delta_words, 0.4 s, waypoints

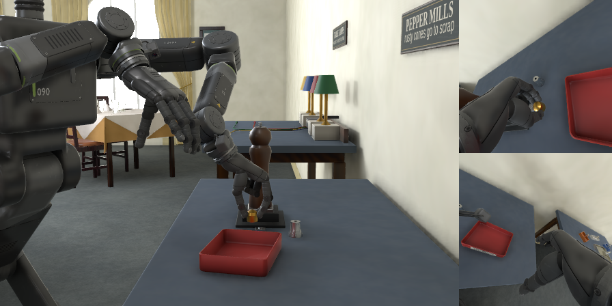R -112 111 891, 0 100 0, 89 0 -46, 96, tips 15 -12 123, 21 106 124, 4 106 125, -13 107 122, -28 104 102. L 48 295 1117, -1 100 0, -97 0 -23, 16, tips 15 -31 124, 24 -62 125, 6 -62 125, -10 -43 56, -22 -42 51. Base. Camera 355, 0 14 99, 100 1 0

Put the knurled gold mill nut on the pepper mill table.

R away 1 L left 1 down 41 near 2 cw 1 close 14t502482494i498509497m499508497r500500500l500500500 B500501500
